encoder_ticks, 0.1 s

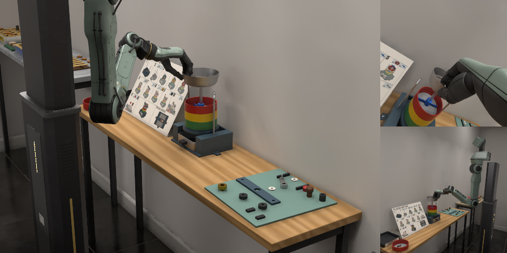R joints -46 -7 131 -51 -81 45, 495 182 302, 44 -11 -89, 87 -17 46, 0, tips 21 48 148, 27 68 150, 5 63 149, -16 66 145. Torso joints 766. Base. Camera -748 -1855 966, 50 79 -35, 85 -53 0
1524,1965,3540,1471,1123,2555,0,21,48,148,27,68,150,5,63,149,-16,66,145,766,0,0,2048

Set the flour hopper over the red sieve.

1526,1938,3496,1462,1170,2610,0,21,78,134,26,48,141,6,56,146,-16,62,143,766,0,0,2048
